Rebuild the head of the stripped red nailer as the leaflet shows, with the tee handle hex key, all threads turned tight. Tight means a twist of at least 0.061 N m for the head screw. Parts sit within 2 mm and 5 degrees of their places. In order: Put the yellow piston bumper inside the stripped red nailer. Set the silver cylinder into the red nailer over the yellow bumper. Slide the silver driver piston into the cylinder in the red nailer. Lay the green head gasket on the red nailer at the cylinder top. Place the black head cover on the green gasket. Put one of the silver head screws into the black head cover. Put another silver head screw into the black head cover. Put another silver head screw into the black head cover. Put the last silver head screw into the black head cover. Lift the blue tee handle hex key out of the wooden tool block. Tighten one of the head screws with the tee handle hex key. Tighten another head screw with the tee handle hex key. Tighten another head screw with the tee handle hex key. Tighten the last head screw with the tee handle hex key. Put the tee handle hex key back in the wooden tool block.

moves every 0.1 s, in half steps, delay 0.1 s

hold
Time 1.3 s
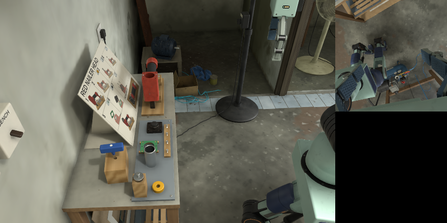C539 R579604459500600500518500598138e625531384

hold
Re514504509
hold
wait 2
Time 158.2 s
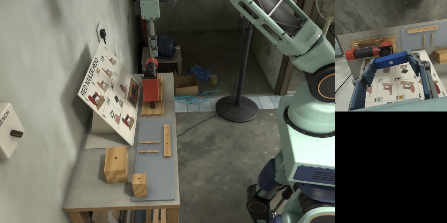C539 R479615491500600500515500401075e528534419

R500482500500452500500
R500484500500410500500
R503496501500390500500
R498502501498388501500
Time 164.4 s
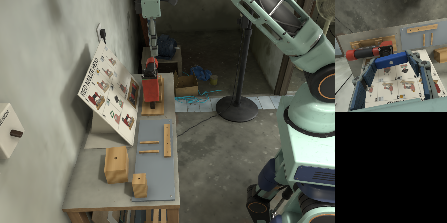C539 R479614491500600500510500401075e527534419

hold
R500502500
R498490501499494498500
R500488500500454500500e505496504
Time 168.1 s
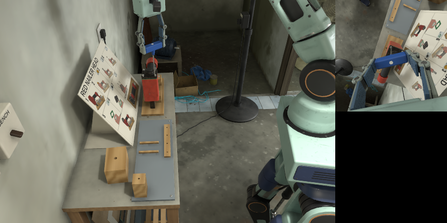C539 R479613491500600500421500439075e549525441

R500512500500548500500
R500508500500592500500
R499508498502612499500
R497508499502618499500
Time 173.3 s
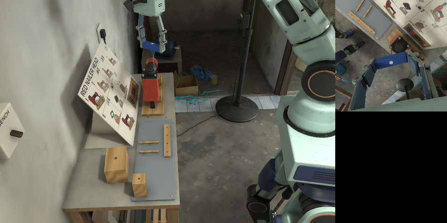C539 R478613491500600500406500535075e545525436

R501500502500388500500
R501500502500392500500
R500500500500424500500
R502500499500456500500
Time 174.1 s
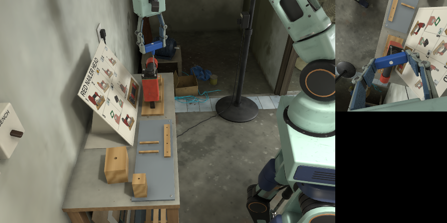C539 R479613491500600500417500444075e548525440

R500500500500500500500
hold
hold
R500502500
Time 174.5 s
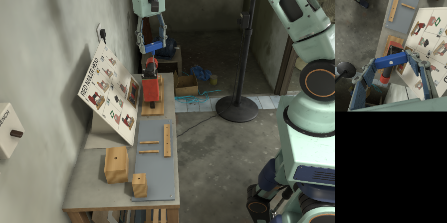C539 R479613491500600500417500444075e548525440

R500508500
R500512500500498500500
R500514500500506500500
R500510500500548500500
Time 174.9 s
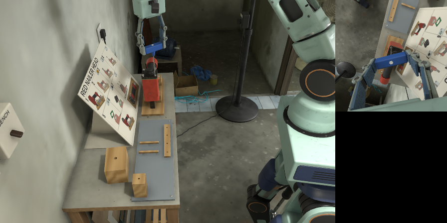C539 R479614491500600500417500444075e548525440

R500508500500590500500
R499508498500610500500
R497508499500614500500
R497508499500614500500
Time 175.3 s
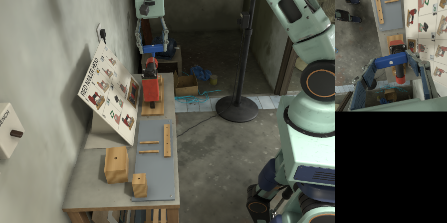C539 R479615491500600500400500507075e545525437

R497508499500614500500
R497508499500614500500e477506478
R498508501500614500500
R497508499500614500500
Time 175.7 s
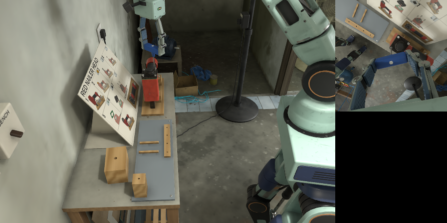C539 R479615491500600500440500580075e542526433

R498508501500614500500
R498508501500612500500
R498508501500612500500
R498508501502612499500
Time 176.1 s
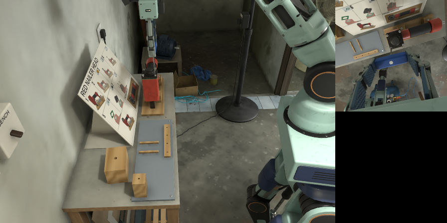C539 R478615491500600500522501598075e538527430

R498508501502612499500
R498508501500614500500
R500508500500614500500e477510478
R500508500502612499500
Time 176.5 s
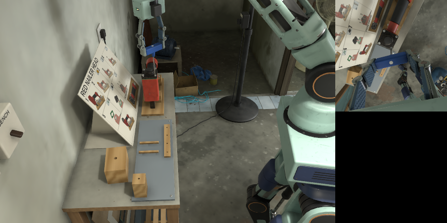C539 R478615491500600499588500548075e534529426

R500508500502616499500
R500508500502614499500
R500508500500606500500
R500508500502566499500
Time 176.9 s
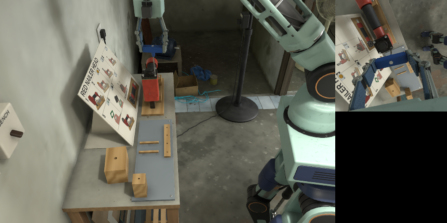C539 R479615491500600500594500466075e531531422

R500508500502526499500
hold
hold
R500514500500516500500
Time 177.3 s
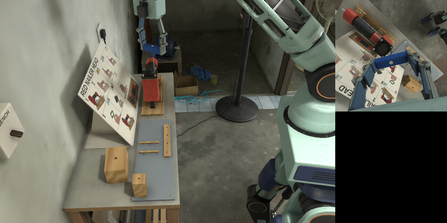C539 R479615491500600500585500448075e530531422

R500520500500534500500
R498526501499542498500
R498532501499542498500
R498532501501542497500
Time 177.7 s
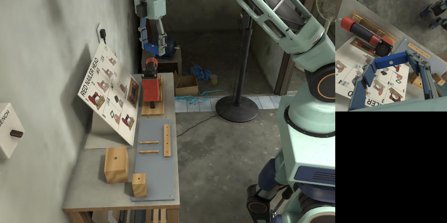C539 R479615491499600500570500429075e529532421

R500532500501542497500
R498532501499542498500
R498532501499542498500
R498532501501544497500
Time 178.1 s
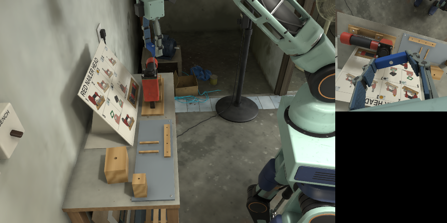C539 R479615491499600500545500411075e528533420

R497532499501542497500e481518485
R498532501499532498500
R495504503500486500500
hold
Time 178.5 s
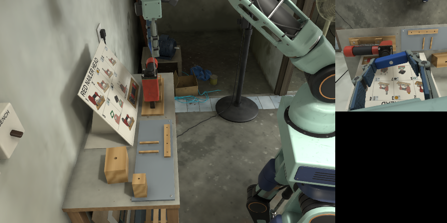C539 R479615491499600500524500403075e527534419

hold
R498504501501500502500
hold
R498500501
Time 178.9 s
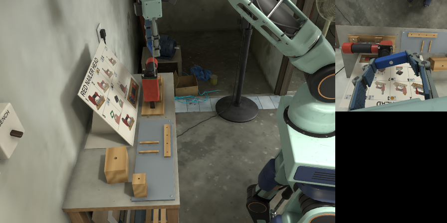C539 R479615491500600499532499405075e527534419

R498492501503500501500
R497486499503480501500
R498482501503436501500
R498484501501404502500
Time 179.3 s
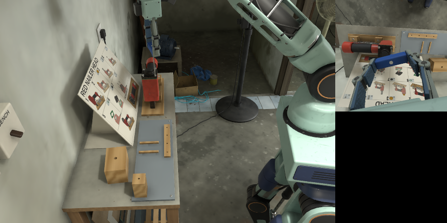C539 R478613491500600500544500410075e528533419

R500490500500394500500
R498490501500394500500
R499488503500392500500
R500486504500394500500
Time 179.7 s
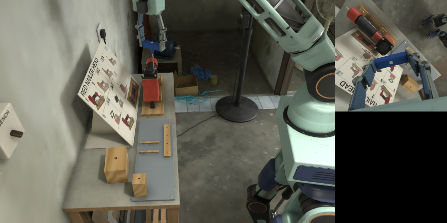C539 R478611491499600500595501470075e533529423

R499488507499392498500
R499492512501392497500
R498496514502392499500
R499498516500394500500
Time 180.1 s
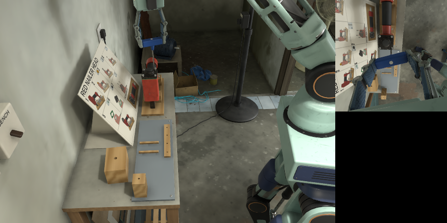C539 R478609494500600501587500549075e536528428

R499498516500392500500
R499502516500392500500
R499500516500392500500
R499500516500392500500
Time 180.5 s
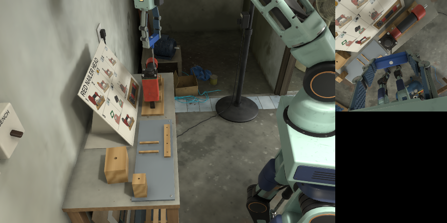C539 R478608497499600500522500597075e539529435

R499500516502392499500
R499500516502392499500e505506518
R501502515502392499500
R500506513500394500500
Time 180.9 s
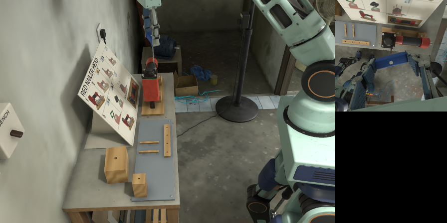C539 R478608501500600501443499582075e541530439

R501510511500394500500
R501512506500392500500
R501510502502392499500
R501510502502390499500
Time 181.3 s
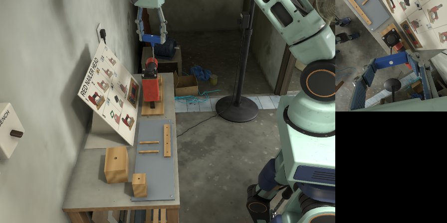C539 R478611503499600500401499515075e543531444

R501510502500392500500
R503508501500412500500
R502502499500454500500
hold
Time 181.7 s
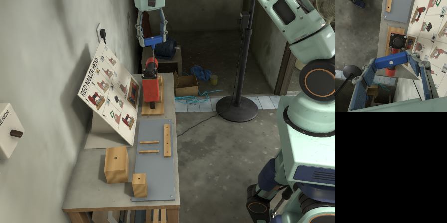C539 R478612503499600500415500448075e546531446

hold
hold
R500502500499500498500
hold
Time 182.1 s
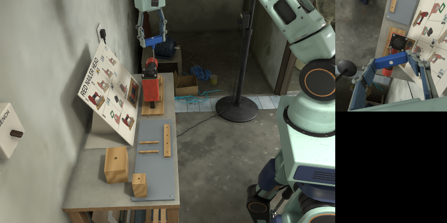C539 R478612503500600500416500446075e545532447

R499502498
R501502497
R502506499
R500512500500508500500
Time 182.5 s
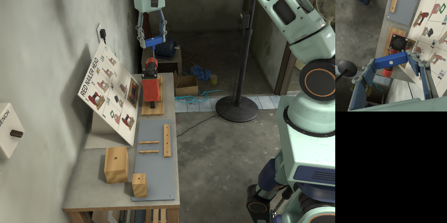C539 R478613502500600500416500446075e545532447

R500514500500548500500
R498516501500592500500
R498516501500614500500
R498516501499618498500e476506481
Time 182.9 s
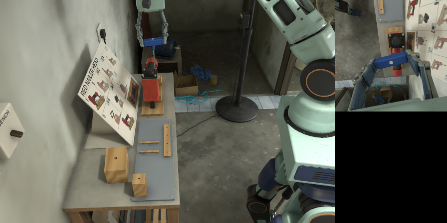C539 R478613502499600500400499501075e544531444

R498516501499618498500
R497516499499616498500
R497516499500616500500
R497516499500620500500
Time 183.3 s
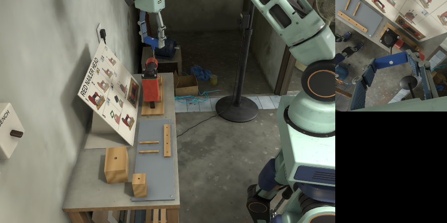C539 R478613503500600501438499578075e540532441

R498516501498618501500
R498516501498618501500
R498516501498620501500
R497516499500618500500
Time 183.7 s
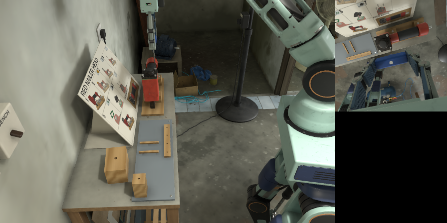C539 R478613503500600501522499597075e537533438

R497516499500618500500
R498516501498620501500e478514484
R498516501499618503500
R498516501500618500500
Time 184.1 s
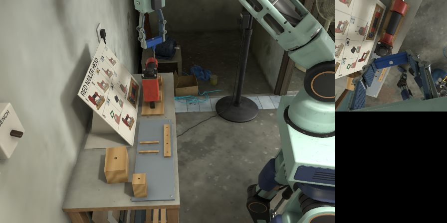C539 R478613503500600500590500544075e533535434

R497516499500616500500
R498516501501620502500
R498516501501618502500
R498516501501618502500
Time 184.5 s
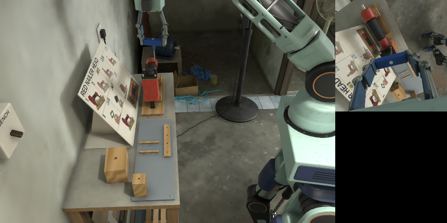C539 R479613503500600500591500458075e530537432

R498516501501618502500
R498516501501618502500
R498516501500620500500e477520483
R496516502500612500500
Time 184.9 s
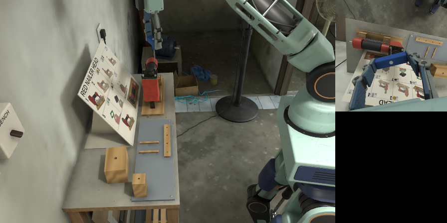C539 R479613503499600500525500403075e526539429

R496516500502568499500
R498516501502524499500
hold
hold
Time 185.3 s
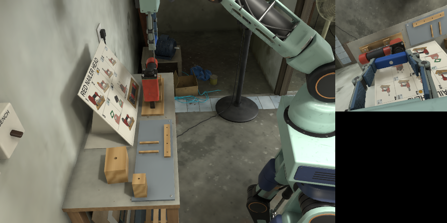C539 R479613502500600500494500400075e525541428

R496504502
R496492502500492500500
R498490501500452500500
R503492501500410500500
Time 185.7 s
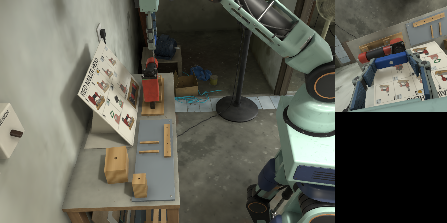C539 R478612503500600500510500400075e526540429

R501498502500392500500
R499500503500390500500
R498500501500388500500
R500500500500388500500e509494509
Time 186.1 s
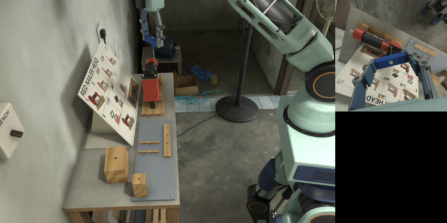C539 R478612503500600500581500441075e529537431

R498500501500390500500
R498500501501388497500
R500498500501386497500
R499498498500386500500
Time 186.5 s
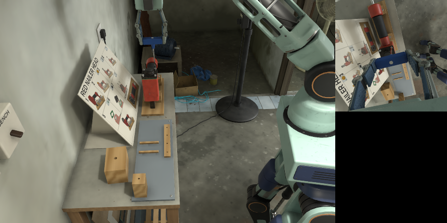C539 R478612503501600501597499523075e532536434

R500500500498390501500
R500500500500388500500
R499500498500386500500
R499500498499388498500
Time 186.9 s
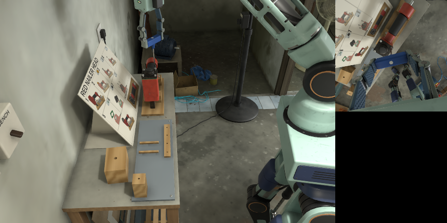C539 R478612503500600500546500589075e536533437

R500500500499390498500
R500500500500386500500
R499498498500388500500
R501498497500388500500e508496507
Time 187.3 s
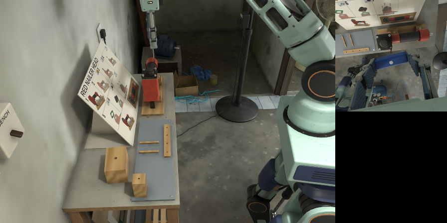C539 R478612503500600500463500593075e539532440

R500500500500390500500
R500500500500388500500
R503500501500388500500
R502500499500386500500
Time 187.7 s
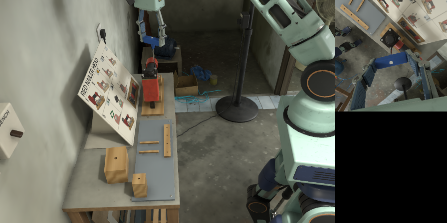C539 R478612503500600500406500533075e541532442

R502500499500386500500
R500498500500392500500
R500498500500422500500
R500500500500456500500
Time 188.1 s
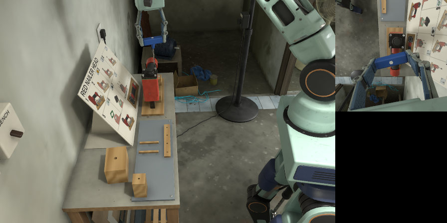C539 R478612503500600500409500460075e544531445

R500500500500480500500
hold
hold
R503504501
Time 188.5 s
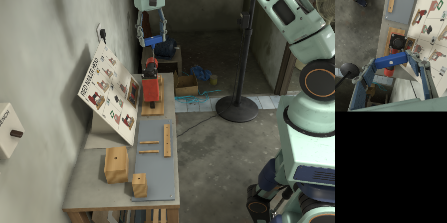C539 R478612503500600500413500452075e545531446

R504506500
R503504501
R500502500
R500508500
